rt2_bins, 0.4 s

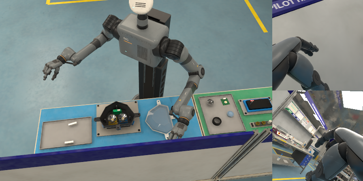R 507 -451 1109, 78 -7 -62, 62 -5 79, 44, tips 17 5 124, 27 87 125, 6 44 75, -13 40 67. L 508 448 1108, 79 7 -61, -61 -6 -79, 96, tips 17 13 122, 29 -106 123, 6 -107 125, -13 -40 67. Base. Camera 992 561 2322, -47 -31 -82, -53 85 -2

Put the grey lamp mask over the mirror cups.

0 128 128 128 128 128 128 139 128 128 128 128 128 128 128 128 128 128 128 128 128 128 127 129 131 124 0 128 125 129 128 130 128 128 131 128 128 128 128 128 128 128
